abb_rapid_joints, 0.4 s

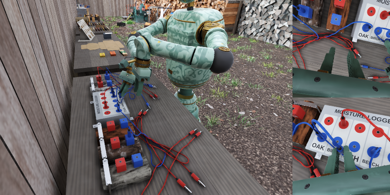R joints 80 -6 -99 74 59 -70 88, 531 161 112, 58 30 -76, 48 -88 2, 12. L joints 81 62 -72 106 114 -110 78, 486 333 209, 17 0 -99, 0 -100 0, 28. Torso joints 381. Base. Camera 675 979 578, -29 -81 -51, -94 33 0
T_ROB_R: MoveAbsJ [80.5,-6.5,-98.9,74.3,58.9,-70.5,87.6], vmax, fine, tool0;
T_ROB_R: g_MoveTo 12.1;
T_ROB_L: MoveAbsJ [81.5,62.0,-72.1,106.0,114.2,-110.0,77.8], vmax, fine, tool0;
T_ROB_L: g_MoveTo 28.5;
Set_torso [381.0];
Set_base [0.0,0.0,0.0];

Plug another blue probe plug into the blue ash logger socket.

T_ROB_R: MoveAbsJ [81.5,-4.1,-97.9,74.3,60.2,-68.9,84.3], vmax, fine, tool0;
T_ROB_R: g_MoveTo 0.5;
T_ROB_L: MoveAbsJ [81.5,62.0,-72.0,106.0,114.2,-109.9,77.7], vmax, fine, tool0;
Set_base [0.0,0.1,0.0];
